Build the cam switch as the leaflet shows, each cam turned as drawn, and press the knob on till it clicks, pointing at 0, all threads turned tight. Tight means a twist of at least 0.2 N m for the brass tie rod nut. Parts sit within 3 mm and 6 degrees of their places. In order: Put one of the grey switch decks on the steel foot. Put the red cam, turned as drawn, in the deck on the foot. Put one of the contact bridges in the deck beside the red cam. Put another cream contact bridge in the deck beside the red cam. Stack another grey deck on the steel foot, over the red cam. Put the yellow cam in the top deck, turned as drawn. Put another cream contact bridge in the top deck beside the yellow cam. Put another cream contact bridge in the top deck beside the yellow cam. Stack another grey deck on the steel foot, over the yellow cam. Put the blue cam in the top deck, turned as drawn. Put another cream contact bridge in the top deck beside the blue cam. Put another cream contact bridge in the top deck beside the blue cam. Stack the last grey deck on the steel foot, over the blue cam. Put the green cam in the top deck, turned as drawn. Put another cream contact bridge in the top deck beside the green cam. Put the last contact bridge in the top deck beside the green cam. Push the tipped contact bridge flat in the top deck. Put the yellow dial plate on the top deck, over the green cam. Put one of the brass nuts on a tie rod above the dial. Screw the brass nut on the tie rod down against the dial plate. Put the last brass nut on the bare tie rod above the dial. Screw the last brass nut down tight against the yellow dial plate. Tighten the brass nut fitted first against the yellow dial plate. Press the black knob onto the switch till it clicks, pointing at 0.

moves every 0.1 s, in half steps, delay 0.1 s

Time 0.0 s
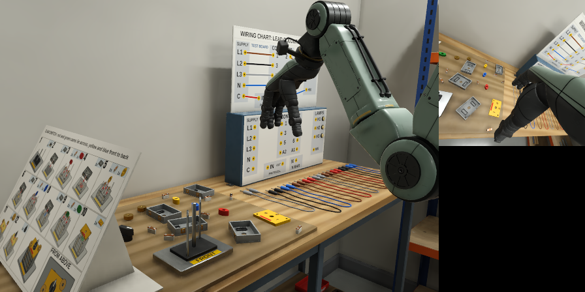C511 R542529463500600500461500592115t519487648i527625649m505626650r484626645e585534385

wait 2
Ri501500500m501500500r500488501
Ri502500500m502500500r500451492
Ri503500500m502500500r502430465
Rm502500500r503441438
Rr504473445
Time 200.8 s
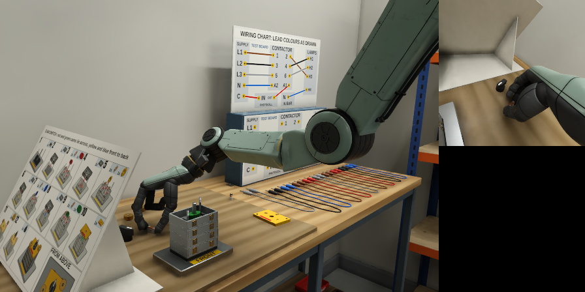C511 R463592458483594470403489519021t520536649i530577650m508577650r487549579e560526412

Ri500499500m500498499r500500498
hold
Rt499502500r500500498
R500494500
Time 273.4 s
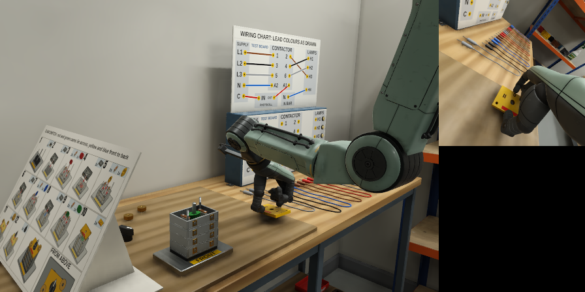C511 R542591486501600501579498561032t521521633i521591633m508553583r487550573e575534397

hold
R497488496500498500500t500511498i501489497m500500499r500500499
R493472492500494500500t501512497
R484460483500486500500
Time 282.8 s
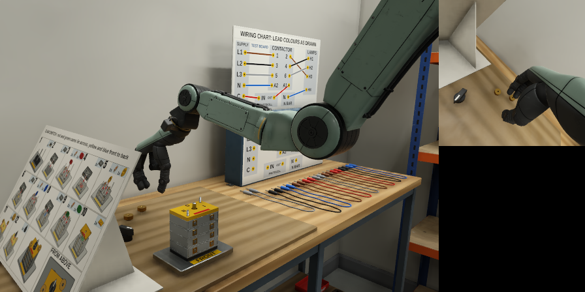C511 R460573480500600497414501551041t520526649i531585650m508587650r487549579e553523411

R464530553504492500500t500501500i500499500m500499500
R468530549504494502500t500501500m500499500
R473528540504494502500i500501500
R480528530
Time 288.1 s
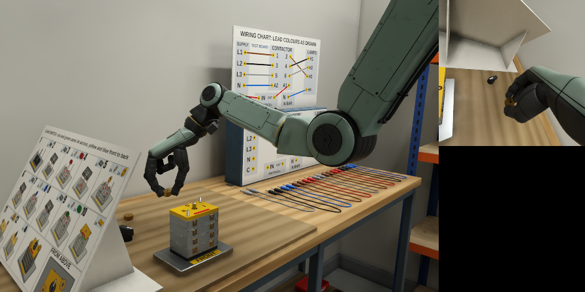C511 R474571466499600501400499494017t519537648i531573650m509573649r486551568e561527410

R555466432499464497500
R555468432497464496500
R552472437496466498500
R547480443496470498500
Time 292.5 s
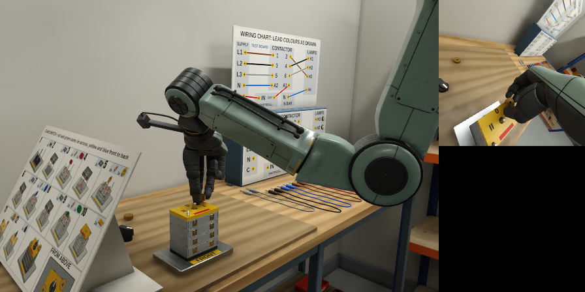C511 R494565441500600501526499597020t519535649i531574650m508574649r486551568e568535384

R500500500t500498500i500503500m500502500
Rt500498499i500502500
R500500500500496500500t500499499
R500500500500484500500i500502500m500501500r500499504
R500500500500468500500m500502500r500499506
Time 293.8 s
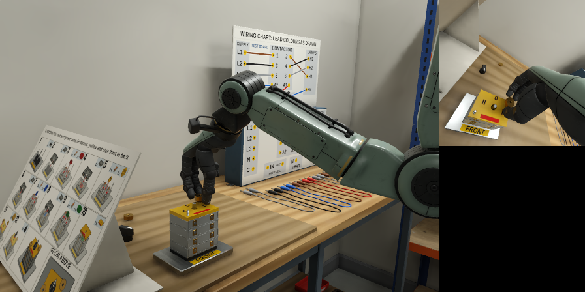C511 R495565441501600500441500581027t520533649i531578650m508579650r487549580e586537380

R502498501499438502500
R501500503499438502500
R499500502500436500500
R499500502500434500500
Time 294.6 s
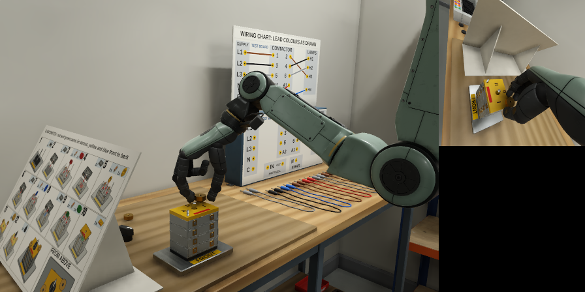C511 R495565441500600501401500485027t520533649i531578650m508579650r487548580e578535392

R501500503498418499500t500506499i499498500m500497499r500500499
R499500502498430499500t500502500i500498500m500497500r500499500
R500500500499454497500i500499500m500499500r500499500
R500500500499492497500t500507498i500498499m500497499r500500498
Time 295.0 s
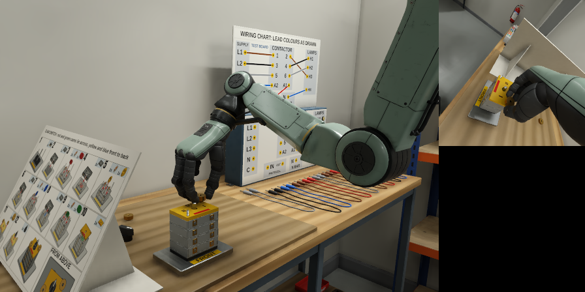C511 R495565441499600500421500438021t520537649i530577650m508576650r487548579e570532401

R501500498499528497500t501513496i499495498m500495497r500500496
R501500498500554500500t501515495i499494498m500494497
R501500498502570501500t502514496i499494499r500500496
R502500496500580500500r500500497
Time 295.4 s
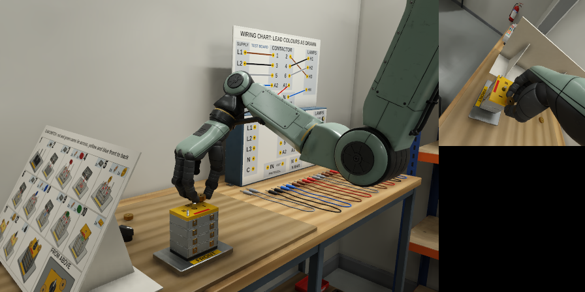C511 R495565441500600500414500449017t519539648i530576649m508574649r487548576e572533399

R500500496500582500500r500500497
R499500497502578501500r500501497
R499500497502572501500t503514496r500501497
R499500497502570501500
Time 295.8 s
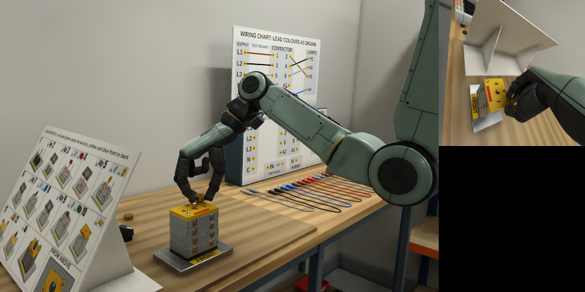C511 R495565441500600500400501506017t518539648i530575650m508574649r487548572e582537387

R498500499502568501500i499494498r500501497
R496498498502566501500
R496500498503566499500
R498500499503566499500t503514496r500502499
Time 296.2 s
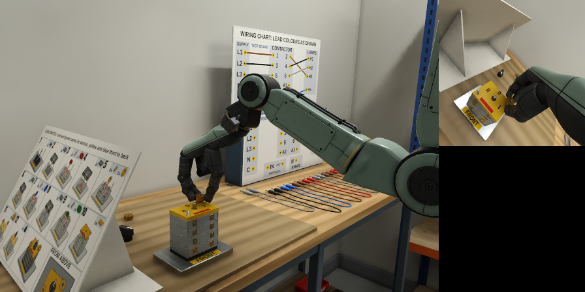C511 R495565441500600500416500554017t519539648i530575649m508574649r487550569e587537380

R497498501502566501500
R496498500500566500500
R496498500500568500500
R497500501502572501500
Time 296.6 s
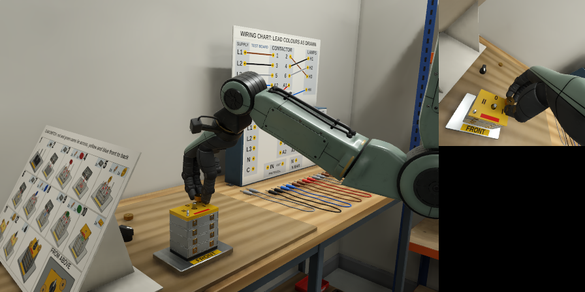C511 R495565440500600499457501590017t519539648i530575649m508574649r487552568e584537380

R497498501503574499500
R495498502501572498500
R496498503501562498500t502508498i500497499m500498499
R496498503501546498500t500501500i500499500m500499500
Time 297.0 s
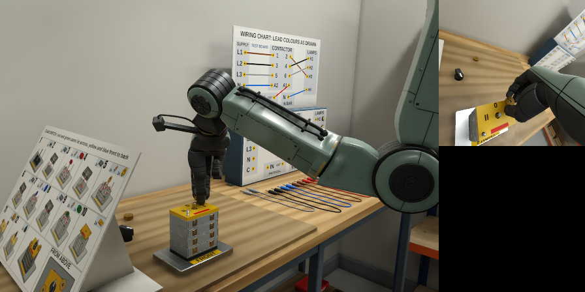C511 R495565440500600500509500600017t519539648i530575649m508574648r487552568e572535383

R498498504500528500500t500499500i500501500m500501500
R499498502500512500500
Rt501500500i500502500m500501500
Rt501500500i500502500m500501500
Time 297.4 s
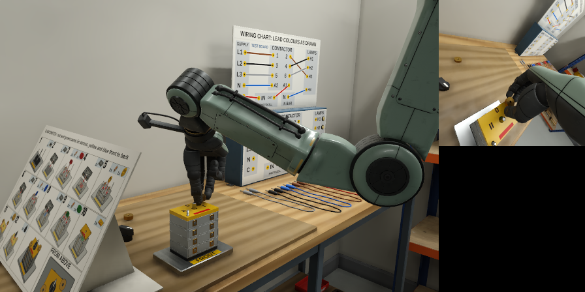C511 R495565440500600500526500597021t518536649i530576649m508575649r487552568e569535384

Rt502500500i500501500m500501500
R499500502500494500500t502500499i500499500
R499500502500482500500
R502500501500466500500t501501499
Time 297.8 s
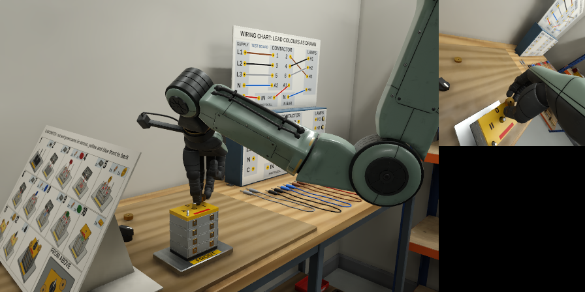C511 R494565440500600500522500598023t519535648i530577649m508576649r487552568e570535384

R503500499500446500500
R503500499500432500500
R502500501500428500500
R502500501499428502500t499501500
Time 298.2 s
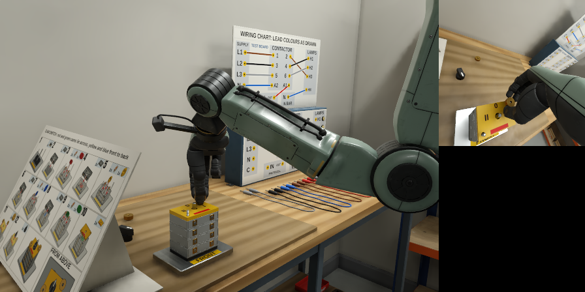C511 R494565440501600500487500599022t520536648i530576649m508576649r487552568e578536382

R502500501501432503500
R502500501501434503500
R502500501499436502500
R502500501499436502500
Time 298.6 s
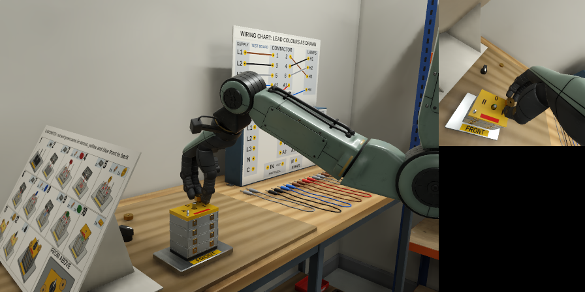C511 R495565440501600500434500575022t519536648i530576649m508576649r487552568e587537379

R500500500500438500500
R500500500500438500500
R499500502499436502500
R501500503499434502500
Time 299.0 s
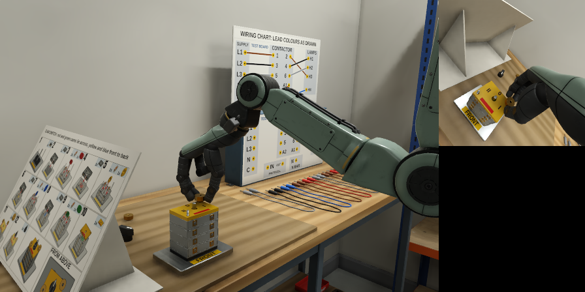C511 R495565441500600501407500536022t519536648i530577649m508576649r487552568e585537382

R501500503498430499500
R501502503499424497500
R499502502498420499500t500498501i500501501m500498501r500497512
R500500500498416499500t501501500i500499500m500500501
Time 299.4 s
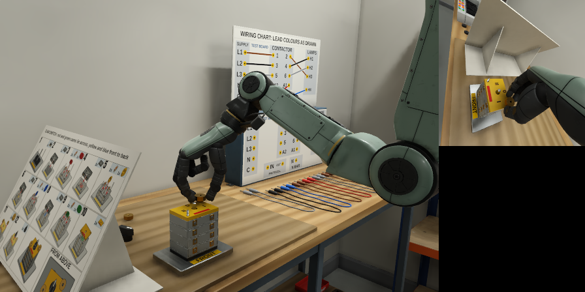C511 R495565441500600501401500489022t519536648i530577650m508576649r487552568e580536389

R500498500498418499500t501508498i500496499m500498499r500498507
R500498500498432499500t501514497i499493498m500495498r500501497
R500500500499462497500t501514496i499493498m500494497r500500496
R500500500499500497500m500495498r500500497
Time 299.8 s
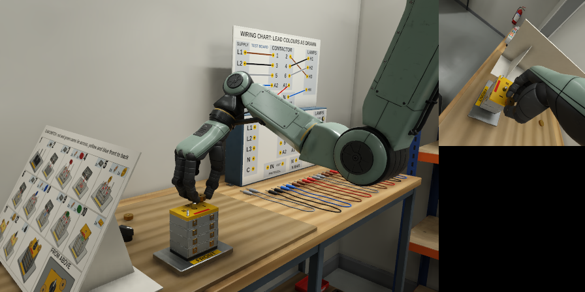C511 R495565441499600501425500434018t520538648i530576650m508574649r487549576e569531403

R501500498498534499500t500510497m500496499r500500497
R501500498500558500500t500508498i500495499m500498500r500501497
R501500498500572500500t501509498r500501497
R501500498500580500500t502511498i499495499m499496499r500501497
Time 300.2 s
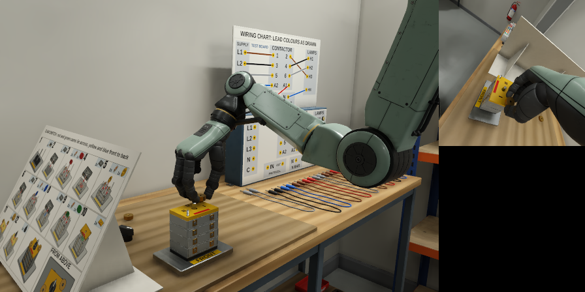C511 R495565441500600500412500452018t519538648i531575649m508574649r487549572e573533398

R501502498502582501500t502513497i499494498m499494498r500501497
R499500497503576499500r500501497
R498500499502570501500t502514496i499492498m500494498r500501498
R498502499502568501500
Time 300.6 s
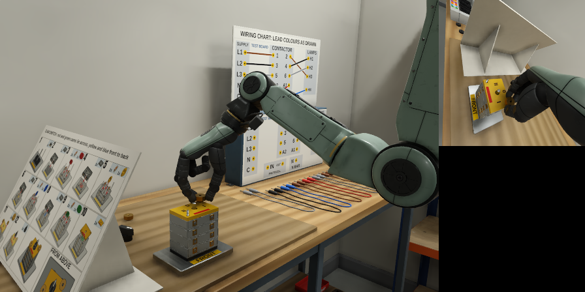C511 R495565441501600500401501516017t519538648i531575649m508574649r487551568e584537384

R498500499502566501500
R498500499500564500500
R498502499500564500500
R498502499503564499500
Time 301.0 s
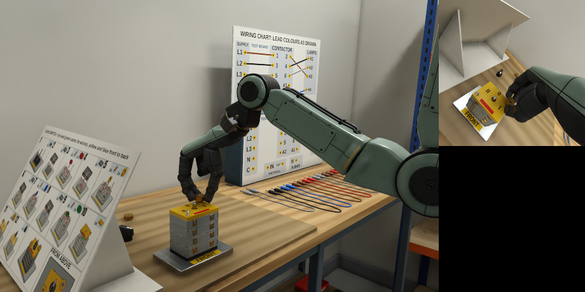C511 R495565441500600500417500556017t519538648i531574650m508574649r487551568e587537380

R498500499503564499500
R497500501501566498500
R497500501500570500500
R497502501500572500500
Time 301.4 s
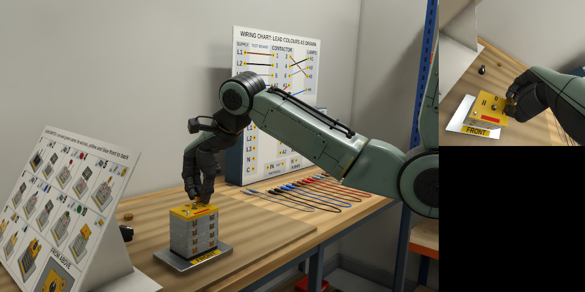C511 R495565440500600500460500592017t519538648i531574650m508574649r487551568e583537380

R497500501501572498500
R497500501499570497500t503514496i499494498m500495498
R499500502499558497500t502507498i499497499m500498499
R499500502499540497500t501500500i500501500m499500500
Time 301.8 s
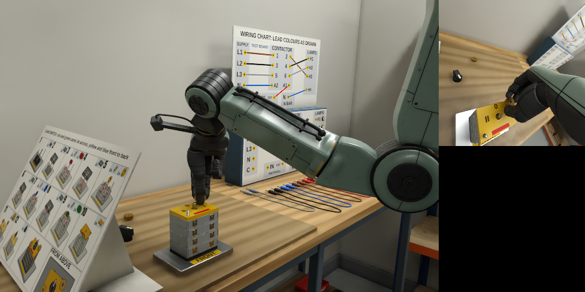C511 R495565440499600500506500600017t519538648i531574650m508574649r487551568e574536383

R499500502499524497500t500499500m500501500
Ri500501500
Ri500501500m500501500
R500500500500500500500t500499500i500502500m500502500
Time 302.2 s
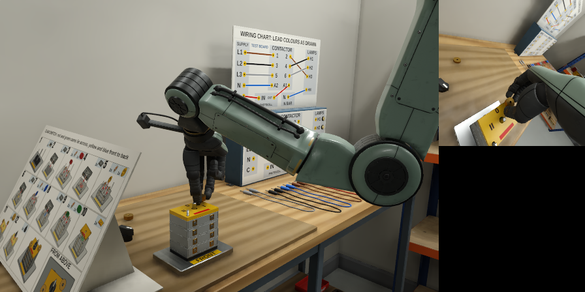C511 R494565440500600500526500596021t518535649i531575650m508575649r487551568e568535384

Ri500503500m500502500
Rt501499500i500502500m500502500
R500500500500490500500
R500500500500478500500
